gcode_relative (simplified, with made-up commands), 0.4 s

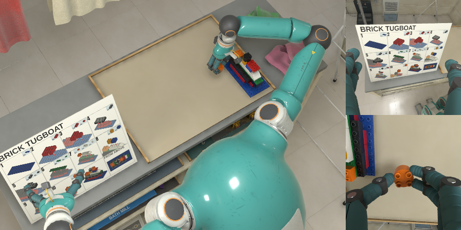R 398 -333 138, 0 1 -100, -1 100 1, 22, tips 0 -22 145, 12 17 147, -12 19 146. L 327 426 380, 73 -37 -58, -38 -92 11, 126, tips 0 75 145, 12 -74 147, -12 -74 147. Base. Camera -225 591 1720, 32 -36 -87, -68 -73 5

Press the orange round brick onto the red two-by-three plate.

T1 G91 G1 X-41.9 Y-75.3 Z13.8 A0.0 B0.0 C-7.7 S7.2
